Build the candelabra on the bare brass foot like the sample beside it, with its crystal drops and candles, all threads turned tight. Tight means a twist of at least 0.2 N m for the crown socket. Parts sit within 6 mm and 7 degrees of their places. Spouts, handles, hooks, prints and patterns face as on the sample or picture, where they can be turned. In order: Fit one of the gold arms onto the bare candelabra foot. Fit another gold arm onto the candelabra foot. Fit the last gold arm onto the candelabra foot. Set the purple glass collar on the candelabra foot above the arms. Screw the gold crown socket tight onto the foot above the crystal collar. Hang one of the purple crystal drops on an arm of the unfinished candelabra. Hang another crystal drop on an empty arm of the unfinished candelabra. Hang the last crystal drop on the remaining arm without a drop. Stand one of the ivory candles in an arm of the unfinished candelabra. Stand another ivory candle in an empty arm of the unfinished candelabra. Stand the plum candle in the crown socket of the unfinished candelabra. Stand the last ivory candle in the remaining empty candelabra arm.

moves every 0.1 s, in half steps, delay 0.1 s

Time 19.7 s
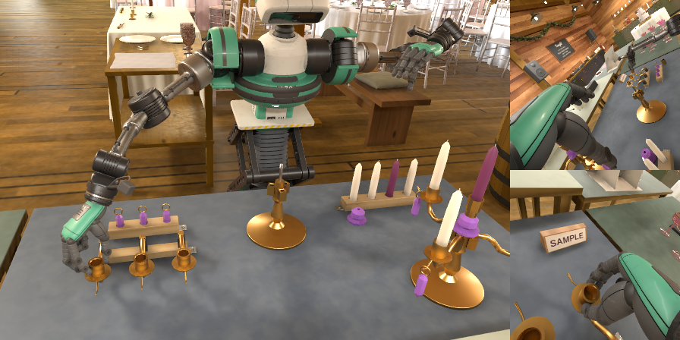C529 R419659422518597485426503433028t515519625i524562626m506562625r490541565l478539560e431609531 L610581533463586466563550559096t515512623i521394624m504394625r487393622l472396602e651590636

Rt500503500i500499500m500499500
Rt501510498i499495499m500497498l501500499
Rt501517497i499492498m500494497r500500497l501500497
Rt502522495i498490497m499491496
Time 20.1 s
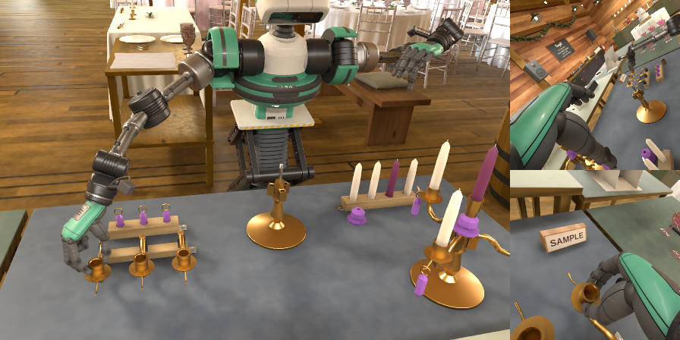C529 R419659422518597485426504433025t515521624i524562626m506560625r490541565l479539559e431609531 L610581533463586466563550559096t515512623i521394624m504394625r487393622l472396602e651590636

Rm499491496r500500497l501500497
Rt502521495i498488497m499490496r500500497l501501497
Ri498488496
Rt502517496i499489497m500491497r500500497l500500498
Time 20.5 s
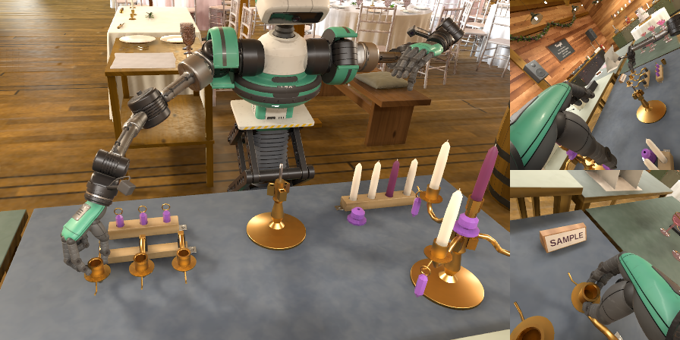C529 R419659422518597485426503433023t514523624i524562626m506560625r490541561l480539555e431609531 L610581533463586466563550559096t515512623i521394624m504394625r487393622l472396602e651590636

Ri499490497m500492497r500500497l500500498
R503498499t502517496m500493497l500500498
Rr499501498l500501498
hold
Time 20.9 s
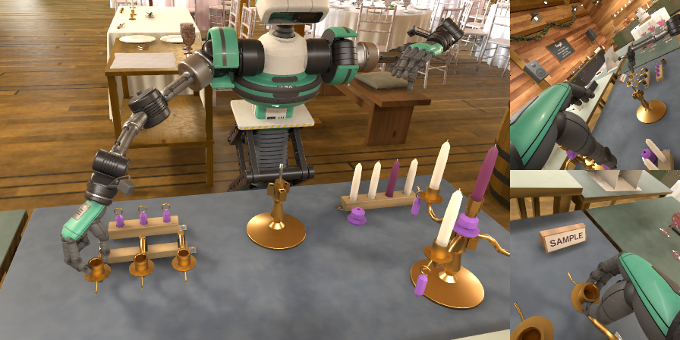C529 R419659422518597485426503433023t514523625i525561626m506559625r491541558l479540553e431609531 L610581533463586466563551559096t515512623i521394624m504394625r487393622l472396602e651590636

Rt502519495i498489496m500492496r499501499l500501499
Rt502521495i497488496m500491496r500501499l500501499
R500490500t503523494i497487495m500490495
R500470500r500501499l500501499
